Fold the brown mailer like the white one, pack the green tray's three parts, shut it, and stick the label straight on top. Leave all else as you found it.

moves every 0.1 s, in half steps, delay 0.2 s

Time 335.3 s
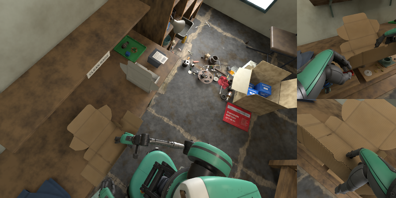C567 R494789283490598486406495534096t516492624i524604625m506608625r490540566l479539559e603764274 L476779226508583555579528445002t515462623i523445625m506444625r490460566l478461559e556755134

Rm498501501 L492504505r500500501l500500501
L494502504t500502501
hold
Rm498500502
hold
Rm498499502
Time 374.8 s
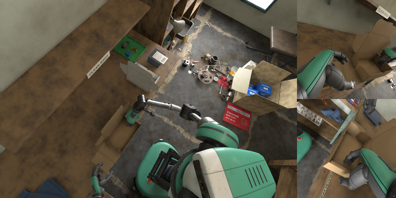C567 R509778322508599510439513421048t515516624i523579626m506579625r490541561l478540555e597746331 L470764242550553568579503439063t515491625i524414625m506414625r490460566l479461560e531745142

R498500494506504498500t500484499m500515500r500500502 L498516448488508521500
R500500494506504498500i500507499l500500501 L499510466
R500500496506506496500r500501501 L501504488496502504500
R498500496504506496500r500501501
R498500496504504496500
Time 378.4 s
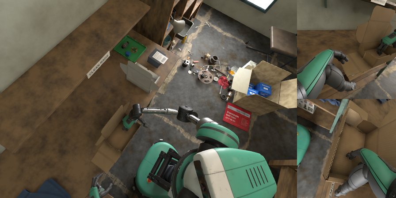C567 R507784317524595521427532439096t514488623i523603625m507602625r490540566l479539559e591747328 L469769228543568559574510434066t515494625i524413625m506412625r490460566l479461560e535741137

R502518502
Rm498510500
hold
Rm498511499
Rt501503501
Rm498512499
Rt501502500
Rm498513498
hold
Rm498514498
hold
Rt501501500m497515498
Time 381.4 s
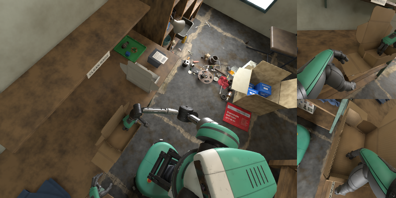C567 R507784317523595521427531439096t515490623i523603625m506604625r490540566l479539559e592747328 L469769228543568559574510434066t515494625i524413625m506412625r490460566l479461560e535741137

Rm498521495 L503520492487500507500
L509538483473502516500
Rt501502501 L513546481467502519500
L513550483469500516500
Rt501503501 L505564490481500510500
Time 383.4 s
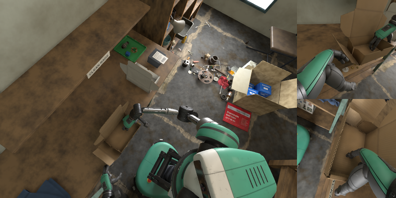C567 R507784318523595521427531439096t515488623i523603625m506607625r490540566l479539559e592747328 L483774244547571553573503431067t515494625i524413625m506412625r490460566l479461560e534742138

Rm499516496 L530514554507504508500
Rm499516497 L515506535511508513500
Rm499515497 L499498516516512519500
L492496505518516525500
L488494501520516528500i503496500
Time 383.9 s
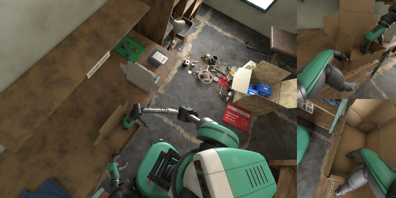C567 R507784318523595521427531439096t515488623i523603625m506607625r490540566l479539559e592747328 L491776257543571555570512429065t515494625i522415625m506412625r490460566l479461560e534747144

Rm499516497 L486492499520516528500
L482490497518520527500i503495500
L478492500516522525500
Rm499515498 L476492502516524525500i501497500
Rm499514498 L476492504514524525500
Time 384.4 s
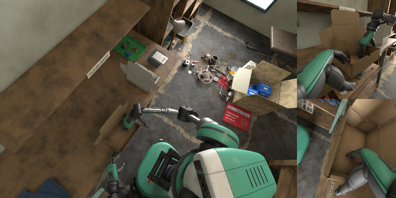C567 R507784318523595521427531439096t515488623i523603625m506607625r490540566l479539559e592747328 L487773257535571561548542423067t515494625i525412625m506412625r490460566l479461560e536750146

L476492506512526523500
L477492508512526523500i500499500
L475492508512526523500i499499500
Rm499514498 L475492508512526523500
L475492508512526523500i499500500
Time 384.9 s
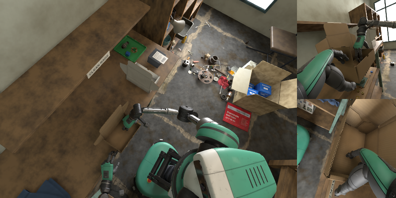C567 R507784317523595521427531439096t515488623i523603625m506606625r490540566l479539559e592747328 L482770259534570563521559422067t515494625i525411625m506412625r490460566l479461560e531753154

L477492510514526521500
L477494512518526519500
Rm500514498 L475494514521526514500
L475494516521526512500i500500499
Rm500513498 L477494518521526512500
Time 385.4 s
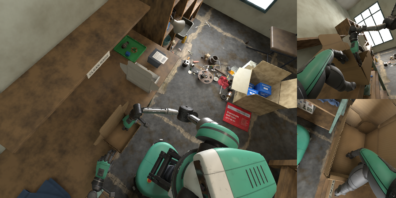C567 R507784317523595521427531439096t515488623i523603625m506606625r490540566l479539559e592747328 L477768261536567565490571431067t515494625i524412626m506412625r490460566l479461560e522754164

L479496520521526512500
L486496523519524513500i500499500
L503494536509514507500
Rm499513498 L518496547500506504500
L528508550494502504500i500499501
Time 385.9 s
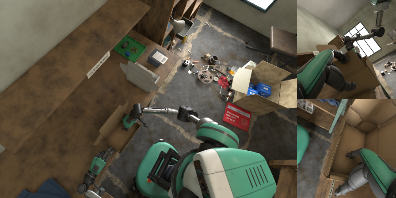C567 R507784317523595521427531439096t515488623i523603625m507606625r490540566l479539559e592747328 L473765266544559568468581450066t515494625i524413625m506412625r490460566l479461560e511752179

L526520546490498505500
L521528536483498511500
L514530525475500516500
L505522514481500512500
hold
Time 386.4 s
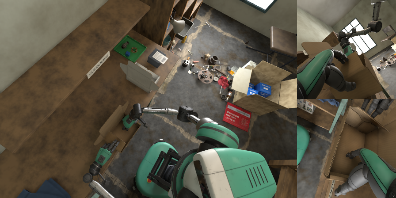C567 R507784317523595521427531439096t515488623i523603625m506606625r490540566l479539559e592747328 L479769277540568561462573444067t515494625i524412626m506413625r490460566l479461560e512753184

Li500501500
hold
L498504502498498502500t500499500m500503501
L498506504493498509500t500493500i500507500m500508501
Rm499512498 L500508506485498517500t500490500i500511500m500512500
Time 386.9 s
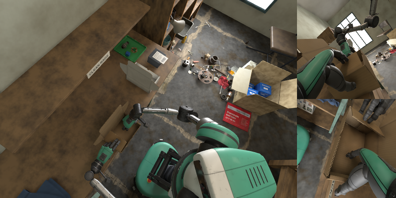C567 R507784317523595521427531439096t515488623i523603625m506606625r490540566l479539559e592747328 L480771278537573557459568439067t515494625i524412626m506412625r490460566l479461560e512753183

L500508506482496522500t500490500i500511500m500512500
L498508506482496524500t500502499i500512499m500513499
Rm500512498 L498508506482496524500t500495499i500503499m500503499r500500499
L498510506482496524500r500500498l500500498e489488483
L498510506482496522500m500497499
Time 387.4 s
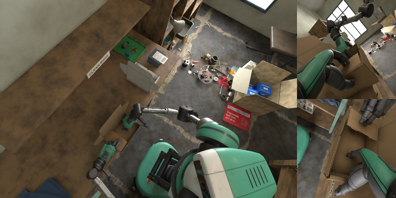C567 R507784317523595521427531439096t515488623i523603625m506606625r490540566l479539559e592747328 L480773278520587546450549429046t515487624i524426625m506426625r490460566l479461560e510751180

L496510504482496522500r500500498
L498510504484496523500
L498512504486496525500l501500499
L500514502488496525500i499500500
Rm500511499 L498518500492496527500
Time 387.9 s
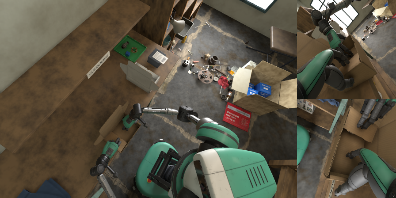C567 R507784317523595521427531439096t515488623i523603625m506606625r490540566l479539559e592747328 L479776279501594533445528421044t515482624i524424625m506423625r490460564l478461558e508749177

L500518498494498523500
Lt500496500i500506500m500505500
hold
L496504502500500500500t500496500
Rm499511499 Lt500496500i500506500m500503500
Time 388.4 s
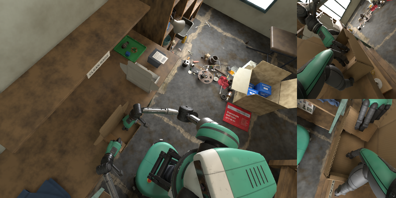C567 R507784317523595521427531439096t515488623i523603625m506606625r490540566l479539559e592747328 L479778278484595528443514419041t516480624i523424625m506425625r490460563l479461557e508748174

R498502500500500500500 L498502500m500503500
Lt500496500i500506500m500503500
Lt500495499i500506499m500503500
Rm500498500 L498500500t500494499i500506499m500503500
Rm500497500 Li500506499
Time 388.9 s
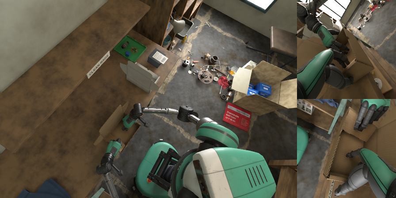C567 R506784317521596520426529439096t515488623i523603625m506614625r490540566l479539559e593748328 L479779278484595528444514419034t516478624i524428626m506430625r490460563l479461557e508748174

Rm500495500 Lt500493499i499507499m500503499r500500499
Rm500494500 Lt500492499m500504499l500499499
Rm500493501 Lt501491498i499507499m500504499r500499498l500499498
Rm500494501 Lt501489498i499507499m500504499r500499498
Rm500495501 Li500507499m500504499r500500497l500500498
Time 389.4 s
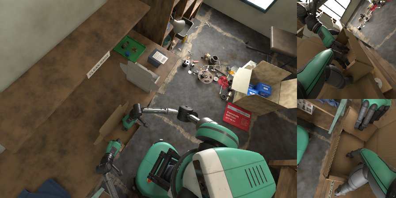C567 R506784317522595520427530439096t515488623i523603625m506609624r490540566l479539559e592747328 L479779278484595528444514419030t515476624i523430625m506432625r490460563l479460557e508748174

R502508500502500494500m500496501 Lt501492499r500500497l500499498
R502516500503500490500t501501500 Lt500495499i500504499m500501500l500499498
R504520500505500490500 L500506500498500506500t500497500i499502500m500499501l500499498
L502514498495498514500t500498500r499499499l500500499
Rm501500502 L502518498494498521500r500499501l500501501
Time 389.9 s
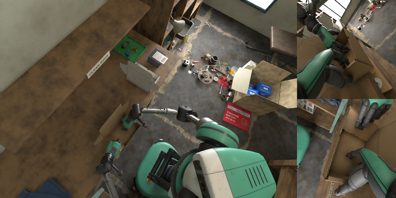C567 R506784317524595521427532439096t515488623i523603625m506604624r490540566l479539559e591747328 L479779278483595528444514419026t516475624i524432625m506434624r490459559l478459553e508748174

Rt500502501 L502522500494498525500t501500500
Rm501501503 L502518502496498520500r500500502l501501502
Rt500502500m501501503 Lt501501500m500499500r500501502l501500502
Lt500501500i501501500r500501503l501500502
Rt501503500 Ll500500502
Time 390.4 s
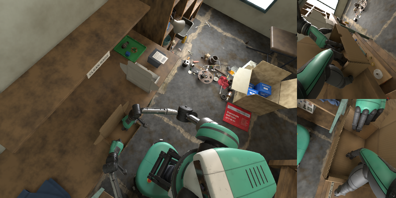C567 R506784317524595521427532440096t515488623i523603625m506604625r490540566l479539559e591747328 L479782278467591524444501417027t516475624i523433626m507434625r490458560l479460554e509749172

Rt501503501m502502502 Lr500500502
Rt501503501 Ll500501502
Lt499501500r500500501
Rm501503501
Lt499500500i500499500m500498500r500500502l500500502
Rt500501500m501503501 Lt500498500i500501499m500502500r500501502
Rm501504501 L496502498t500495500m500505500
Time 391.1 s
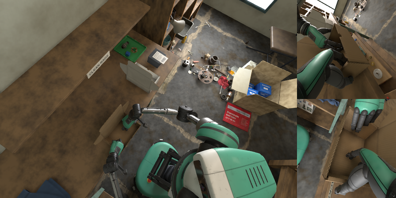C567 R506784317523595521427531440096t516492623i523603625m506604626r490540566l479539559e591747328 L479782278466591523444501417029t515476624i524432626m507433625r490459564l479461558e510749172

L494504496t500495500i500501500
Rm501504500 L494504494t500495500m499500500
L494502494t501492498i499505499m499505498l501500499
Rm501505500 L494502496t502480493i499511497m499511495r500500498l501500497
Lt504470487i498517494m500518492r500500497
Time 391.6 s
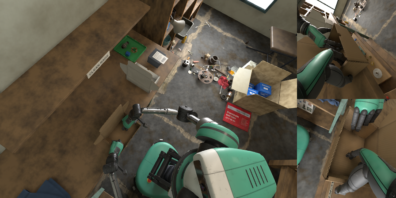C567 R506784317523595521427531440096t516492623i523603625m506604626r490540566l479539559e591747328 L478782277466591523444501417024t515472624i524431626m506434626r490460566l478461560e510749171

L496500498t503471487i498517494r500500497l501500497
Lt503471487i498517494m499518492r500500497l500500497
Li498516495r500500497
Rm501505501 Lr500500497l500500498
L498498500504500496500i498513496r500500497l500499498
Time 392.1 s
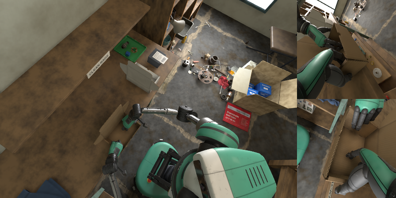C567 R506784317523595521427532440096t516492623i523603625m506605625r490540566l479539559e591747328 L478783277467591524444501417016t516466623i524434625m507436625r491460562l479461556e510748171

L498494498509500491500m500513494r500499497l500499498
Rm501506501 L496492496513500491500t503471487i498512496m500514494l500499498
L496490496515500491500
L496488498515500489500t503472487i498512496m498516493r499499499l500499499
Rm501507500 L496488498515500487500
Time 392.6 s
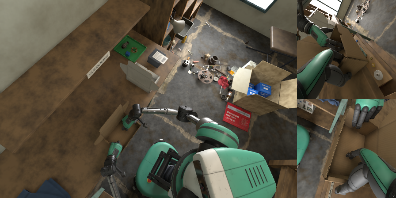C567 R506784317523595521427532440096t516492623i523603625m507604625r490540566l479539559e591747328 L477782276471591528444507418008t516463622i523440624m507440624r491459558l479460552e510749169

L496490498515500487500t502472487i499510497m498516493r499499499l500499499
Rm501508500 L496492498515500487500
L496492498515500487500t502471486i499511496m499517491r500499499
Rm500508500 L496492498515500489500t503470486m498519490
L496492498513500489500
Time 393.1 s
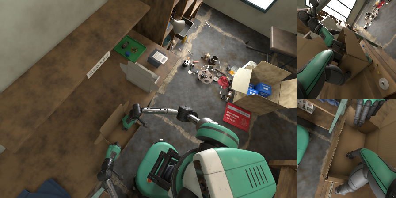C567 R506783317523595521427531440096t516492623i523603625m507604625r490540566l479539559e591747328 L477781276482589542445526421004t516461623i523443624m507442626r490458557l478458551e513750167

L496494496513500487500
Rm500509500 L498494498509500491500i497512495m494520488
Rt499501500
L498494500502500498500
hold
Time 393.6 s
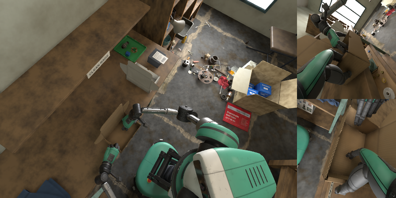C567 R506783317523595521427531439096t516492623i523603625m507604625r490540566l479539559e591747328 L477780276489586551448538424004t516461623i524443624m510441626r490457556l478458551e515751167

Rm500510500
hold
Rt501500500 Lm496522487
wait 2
Rm500511500
Lt504472486i498511496m498521488
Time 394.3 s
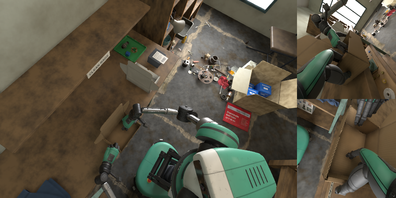C567 R506783317523595521427531439096t515493623i523603625m506605625r490540566l479539559e591747328 L477780276490586551448539424004t515461623i523443624m507441627r490457556l478458551e515751167

L498496502490502497500t503478490i499507497m498518490
L498498504475504494500t503482493i499505498m499516491
Rm500511500 L496500506467504491500t503484494i499504499m500514492
Rm500511500 L497504508463504491500t503486495i500502499m500513493
Rt500497501 L497504508463506491500t502486495
Rt499496500 L498504506463506491500t501487495i500501500m499511494
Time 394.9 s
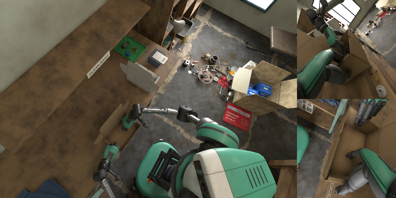C567 R506783317523595521427531440096t516493623i523603625m506605626r490540566l479539559e591747328 L477781276494593537447529420005t515463624i523443625m507442626r490457556l478458551e510749171

L496508506465504493500i500500501m499510495
Rt500499500m501511499 L496514506467504493500
L496520502477504494500t503487496i499504498m499508496
L496528500
Rm502510498 L496534498
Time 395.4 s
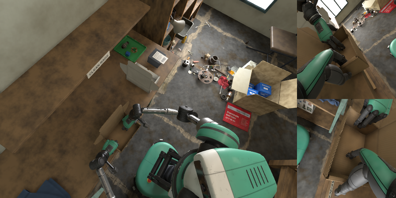C567 R506783317523595521427531440096t515488623i523603625m505606626r490540566l479539559e591747328 L477781276500600508444507417006t515464624i524443625m506444625r490457555l478458550e501743183

Rm502509498 L496538498t501487496m500505498
L498540498
Rt501501500
Rm503507499
hold
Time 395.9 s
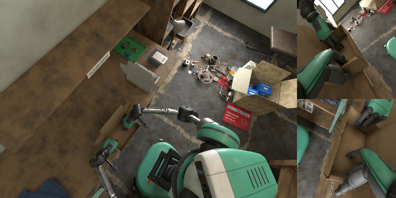C567 R507783317523595522426532440096t515488623i523603625m505607625r490540566l479539559e591747328 L477782277499600505443504418005t515465624i523445624m506445624r490457554l478458550e500743184

hold
Rm503507500
Rt499500500
Rm504506500
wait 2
Rm504505500
R502516500 L496536496t502483494i499503499m499506497
R502496500 L496528496t502480493i499505499m499508497
R502470500m505504501 L498518496i499505498
R498436502 L498510498
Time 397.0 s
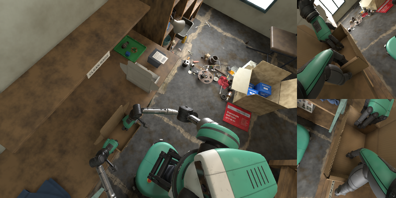C567 R507783317525594522427533440096t515489623i523603625m507610625r490540566l479539559e591747328 L477781277500600505443504418005t515465624i523445624m506445624r490457554l478458550e500743184

R498414506m498495500 L498504498m500508496
R505402510m496494500 L498502498t502481493
R509406509498504500500e486466525 Lm499509495
R510428501494516506500e506474528
R508452493491526513500e521492516
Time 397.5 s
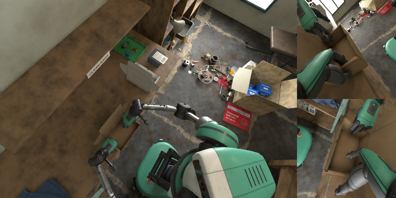C567 R508762319527594522427534441096t515489623i523603625m507606625r490540566l479539559e586741332 L477781277501600503443504418005t515463624i523444624m507444625r490457555l478458551e500742185

R503462486489530517500
R502462480489530519500 L494504496
R502462480489530519500 L469504490500498498500
R502462480489530519500 L447504486
R502462480489530519500 L437504485498498498500
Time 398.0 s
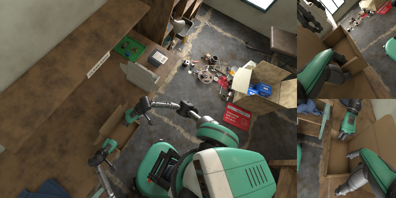C567 R509750314515598508410517460096t515489623i523603625m506606625r490540566l479539559e592741334 L474781276501600504444504417005t515463624i523444624m506444625r490457555l478458551e499742185

R503468484491528517500 L435504485
R501482490 L435504485498496500500
L437506485
L437506485
L443504486
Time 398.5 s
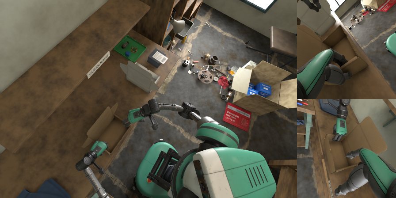C567 R509743311505600501403505476096t515489623i523603625m506606625r490540566l479539559e595744333 L459781272501600503445504416005t515463624i523444624m506444625r490457555l478458551e496738189

R498502500500500500500 L467504491
hold
R500500500 L500504498
hold
R496492500500504502500t500509501i500497500m500496500 Lt502488496i499504499m500506497
R480472504501514512500t500514501i500492500m500491500 Lt500497499i500501499m500502499
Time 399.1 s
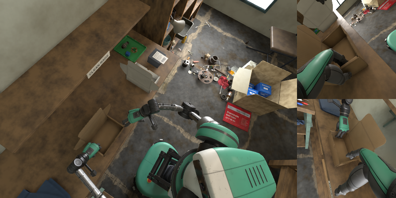C567 R509744311505600501403505476096t515489623i523603625m506606625r490540566l479539559e595744333 L450781270501600504445504416005t515463624i523444624m506444625r490457555l478458551e493734193

R464450507502522522500t500516501i501491500m500488500 Lt500501500i500499500m500499500r500500501
R456442507502526526500t500513500i501493499m500488500 Lt500501500i500499500m500499500r500499500
R456440507502528526500t500513500i500492499m500488500 L500494498t500502500i500498500m500498500r500499500
R458442505502528526500t500507500i500490500m500488500 L500462500t500502500i500497500m500498500r500501500
R458442505502526526500t500506500i500489500m500489500 L500428500500498498500t500507500i500493501m500492500r500501502l500501501
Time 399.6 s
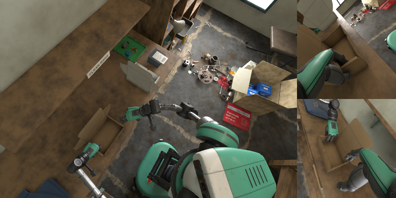C567 R502735312492600502401492490072t515506624i524592626m506593625r490540566l479539559e591743332 L450781270501600503445504416008t515465624i523442624m506442625r490456555l478458551e493734193

R460442507502526526500t501507500i500498500m500498500 L502416496t500510500i500489501m500489500r500502505l501503503
R460442507500526526500t500499500i500500499m500499500 L505426488502492498500i500492501r500502507l501502505
R458442505500528526500t500499500i500499500m500499500 L510452473504480496500r500501504
R456442505502528526500t500511498i499491499m500491498r500500498l500500499 L515476459503472492500r500499503l500500502
R458442503504526526500t500501500i500497500m500497500r499500500l501500500 L516486451503466492500r500500502l500499503
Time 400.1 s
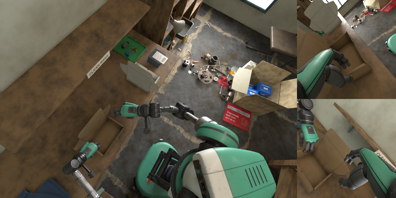C567 R490719314470595508406469514051t515517624i524583625m506582625r490540566l479539559e582740330 L450765269502600504448504415028t515475624i523431625m506432625r490458560l478461554e491731190

R464448505502524522500i500499500 L518488450503466492500i500499500e522512418
R480470502501514514500r500500501l500500501 L518490450505466492500r500500502l500500502
R494492500 L518490448505466492500r500500502l500500501
L518488450503466492500
L518488450503466492500r500501501l501500501
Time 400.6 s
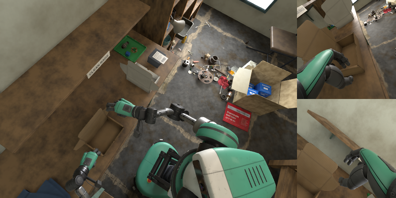C567 R480706316454587517419451532047t515516624i523579625m506578625r490540566l479539560e573737327 L455761256507599509479510403032t515476624i523430626m506430625r490458564l478460558e498735166

L518490448505466490500
L518490448505466490500r500501501
L518490450503466492500
L518490450503466492500l500501500
L518488450503466492500
